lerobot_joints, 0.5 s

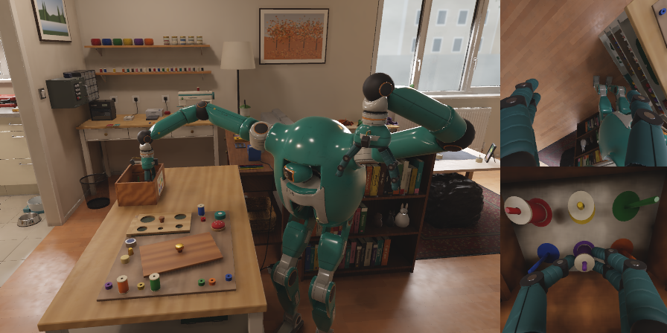R joints 81 113 -90 75 -62 67 -63, 358 -688 47, 2 -1 -100, -78 -63 -1, 22, tips 0 -20 146, 12 19 147, -12 18 147. L joints 131 90 -71 99 -63 115 -45, 425 325 335, 0 0 -100, 0 -100 0, 126, tips 0 75 145, 12 -74 147, -12 -74 147. Torso joints 415. Base. Camera 1264 530 662, -77 -54 -34, -57 82 -1
{"right_j1.pos": 81.4, "right_j2.pos": 112.7, "right_j3.pos": -89.9, "right_j4.pos": 74.8, "right_j5.pos": -62.1, "right_j6.pos": 66.5, "right_j7.pos": -62.8, "right_grip.pos": 17, "right_thumb_x.pos": 0.0, "right_thumb_y.pos": -20.1, "right_thumb_z.pos": 146.0, "right_index_x.pos": 11.5, "right_index_y.pos": 19.4, "right_index_z.pos": 147.0, "right_middle_x.pos": -11.5, "right_middle_y.pos": 17.8, "right_middle_z.pos": 146.8, "left_j1.pos": 130.6, "left_j2.pos": 90.2, "left_j3.pos": -71.2, "left_j4.pos": 99.4, "left_j5.pos": -62.5, "left_j6.pos": 114.5, "left_j7.pos": -44.9, "left_grip.pos": 100, "left_thumb_x.pos": 0.0, "left_thumb_y.pos": 75.1, "left_thumb_z.pos": 145.4, "left_index_x.pos": 11.5, "left_index_y.pos": -74.1, "left_index_z.pos": 146.5, "left_middle_x.pos": -11.5, "left_middle_y.pos": -74.1, "left_middle_z.pos": 146.5, "t1.pos": 414.8, "forward.pos": 0.0, "left.pos": 0.0, "turn_left.pos": 0.0}

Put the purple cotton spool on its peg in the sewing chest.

{"right_j1.pos": 84.2, "right_j2.pos": 115.6, "right_j3.pos": -83.0, "right_j4.pos": 74.1, "right_j5.pos": -65.3, "right_j6.pos": 76.7, "right_j7.pos": -61.6, "right_grip.pos": 30, "right_thumb_x.pos": 0.0, "right_thumb_y.pos": -28.4, "right_thumb_z.pos": 146.1, "right_index_x.pos": 11.5, "right_index_y.pos": 26.4, "right_index_z.pos": 147.0, "right_middle_x.pos": -11.5, "right_middle_y.pos": 27.8, "right_middle_z.pos": 146.9, "left_j1.pos": 130.6, "left_j2.pos": 90.2, "left_j3.pos": -71.2, "left_j4.pos": 99.4, "left_j5.pos": -62.5, "left_j6.pos": 114.5, "left_j7.pos": -44.9, "left_grip.pos": 100, "left_thumb_x.pos": 0.0, "left_thumb_y.pos": 75.1, "left_thumb_z.pos": 145.4, "left_index_x.pos": 11.5, "left_index_y.pos": -74.1, "left_index_z.pos": 146.5, "left_middle_x.pos": -11.5, "left_middle_y.pos": -74.1, "left_middle_z.pos": 146.5, "t1.pos": 414.8, "forward.pos": 0.1, "left.pos": 0.0, "turn_left.pos": 0.0}
